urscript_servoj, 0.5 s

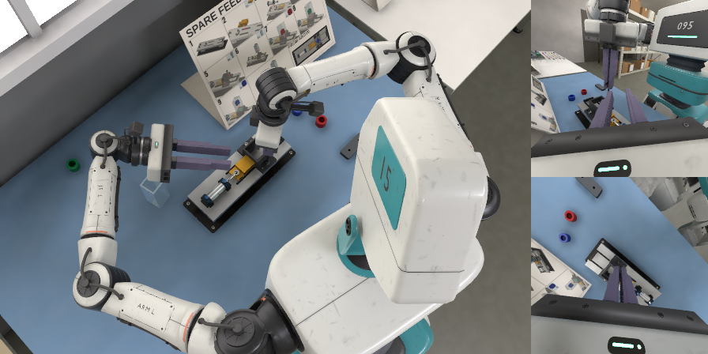R joints 94 20 -81 103 -84 99 -143, 401 -37 145, 0 0 -100, -72 69 0, 4. L joints 65 37 -68 70 -31 92 -77, 424 67 166, -52 -84 -17, -84 47 25, 30. Torso joints 304. Base. Camera 0 277 1197, 30 -24 -92, -53 -85 4
servoj([1.6400, 0.3466, -1.4100, 1.7934, -1.4695, 1.7366, -2.4919]) # right
rq_move(246) # right
servoj([1.1270, 0.6450, -1.1798, 1.2221, -0.5432, 1.6117, -1.3384]) # left
rq_move(196) # left
set_torso([0.304])
set_base([0.000, 0.000, 0.0000])

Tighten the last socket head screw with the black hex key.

servoj([1.6624, 0.3493, -1.4311, 1.7879, -1.4479, 1.7192, -1.9934]) # right
rq_move(254) # right
servoj([1.1293, 0.6461, -1.1789, 1.2245, -0.5418, 1.6114, -1.3348]) # left
set_torso([0.302])
set_base([0.000, 0.000, -0.0001])
